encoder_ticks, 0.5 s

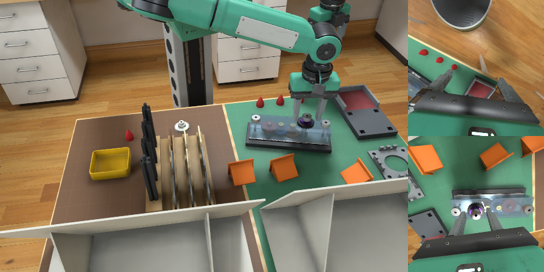R joints 107 7 -116 76 -67 72 88, 643 23 93, 0 0 -100, -45 -89 0, 48. L joints 91 54 -80 126 97 -98 73, 451 218 153, 0 0 -100, 0 100 0, 110. Torso joints 521. Camera 1158 -494 673, -67 29 -68, 43 90 -5
3268,2129,725,2918,1289,2864,3054,48,3085,2661,1133,3487,3149,933,2880,110,521

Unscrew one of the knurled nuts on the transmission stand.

3284,2121,703,2920,1309,2850,3202,0,3085,2661,1133,3487,3149,933,2880,110,521
